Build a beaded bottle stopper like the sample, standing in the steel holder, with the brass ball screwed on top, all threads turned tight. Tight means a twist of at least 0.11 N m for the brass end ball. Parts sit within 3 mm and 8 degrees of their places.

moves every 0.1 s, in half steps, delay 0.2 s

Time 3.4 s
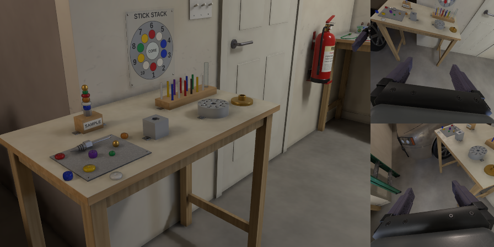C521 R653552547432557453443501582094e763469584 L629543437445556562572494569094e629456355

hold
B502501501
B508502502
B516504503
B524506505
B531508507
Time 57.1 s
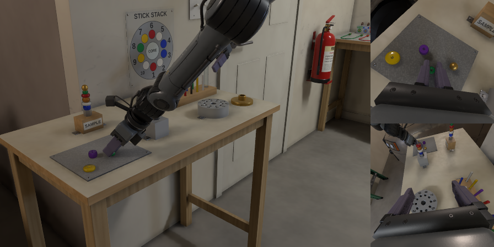C521 R517574581443557440428501569094e616490640 L444612481438575521532500595018e523510420

L531424543500518500500
L539426553500520500500e495468468
L539430553500520500500e495474475
L542432556500522500500
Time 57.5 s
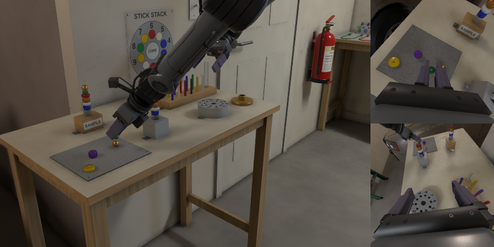C521 R517574581443557440428501569094e616490640 L448598487440575526540500592018e522503412

L548434563500522500500
L552442570500522500500
L555452573502522499500
L558464575502522499500
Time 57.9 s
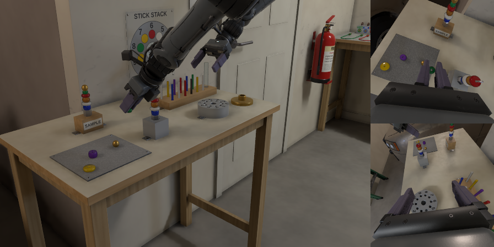C521 R517574581443557440428501569094e616490640 L457583499444575535554501584018e520497408

L554478570500520500500
L542496556500516500500
L531506541500512500500
L516506520
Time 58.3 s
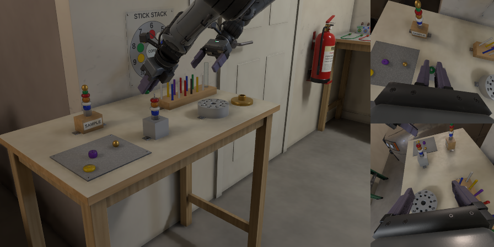C521 R517574581443557440428501569094e616490640 L469575515451575544567500574018e519499410

hold
hold
hold
L500508500
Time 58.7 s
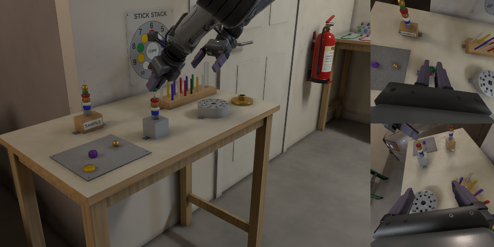C521 R517574581443557440428501569094e616490640 L473575521453575547571500571018e519502413

L500516500
L500518500
L500518500
L500520500
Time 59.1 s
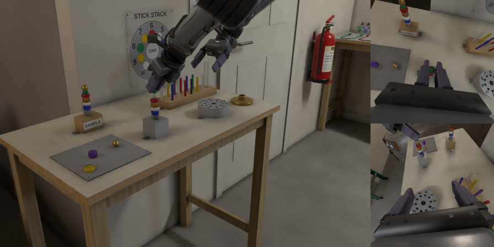C521 R517574581443557440428501569094e616490640 L473577521453575546571500571018e519502413

L500518500
L500510500
hold
hold
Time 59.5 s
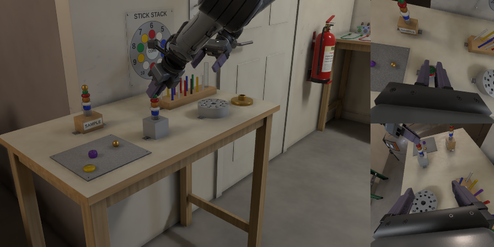C521 R517574581443557440428501569094e616490640 L473581521453575547571500571018e520504414

L502500499499500498510
hold
L500500500500500500500
hold
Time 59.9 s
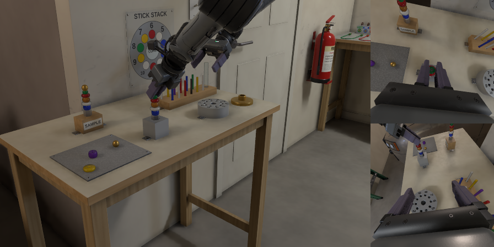C521 R517574581443557440428501569094e616490640 L473581521454575546571500571018e520504415

hold
hold
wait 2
L500474500501498498500
L497452497504490493500
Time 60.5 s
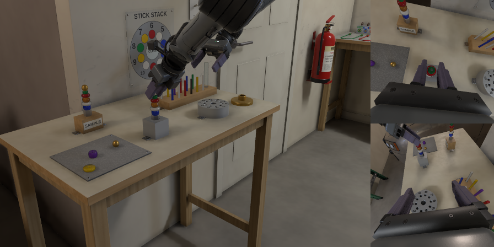C521 R517574581443557440428501569094e616490640 L473581521454575546571500571028e520504415

L484460488512468476500
L475482480521446458506
L469496474523434451500e511516509
L466504470521430452500
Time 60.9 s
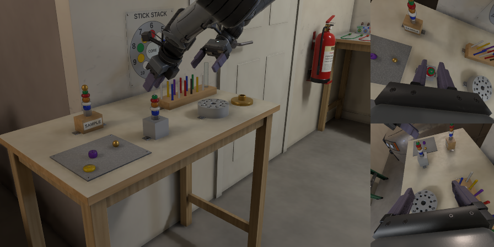C521 R517574581443557440428501569094e616490640 L471574519456578544557486581028e519502413

L467508472520428454500
L469510472518426455500
L469516474516426456500
L472520475515424458500
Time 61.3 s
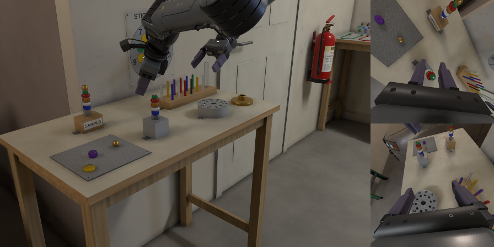C521 R517574581443557440428501569094e616490640 L464575513463586536500461592034e521506416

L472524475513422461500
L474526476510420464500e508534554
L476528476509420466500
L477530480507420467500
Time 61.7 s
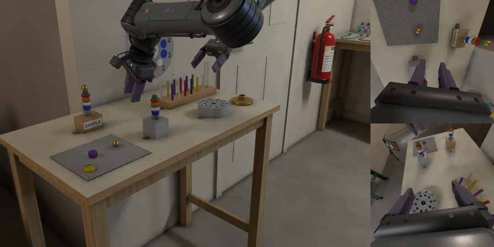C521 R517574581443557440428501569094e616490640 L459579508472591529445460573034e522513425

L477532478504418470500
L478532482502418472500
L480534481500418473500
L479536479499416475500
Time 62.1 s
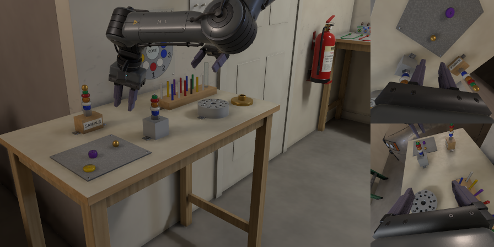C521 R517574581443557440428501569094e616490640 L453586502482597518404479516034e522518437

L480536481498414478500e496510557
L484536480494414481500
L485538484492416481500
L485538486491420484500
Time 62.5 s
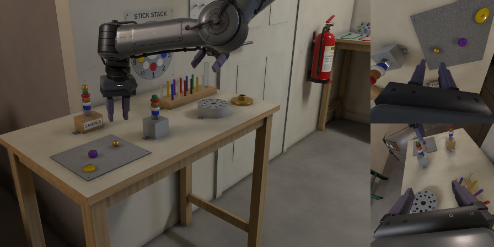C521 R517574581443557440428501569094e616490640 L449594498492599509411497454034e521521450

L491540490491440490500
L498542494494464495500
L501528496498482499500
hold
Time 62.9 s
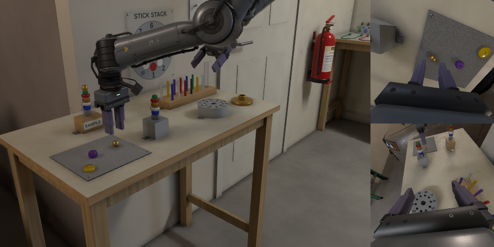C521 R517574581443557440428501569094e616490640 L446603495500600501446501416034e518520459

hold
hold
L498516501
L498532501
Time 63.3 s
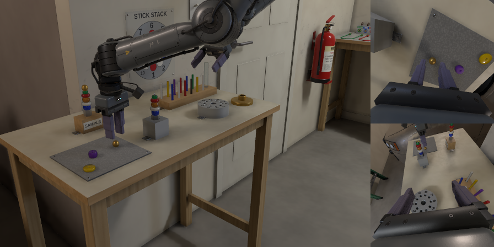C521 R517574581443557440428501569094e616490640 L446605495500600500450500413034e518520459

L500532500
L499524498
L499520498
L500516500
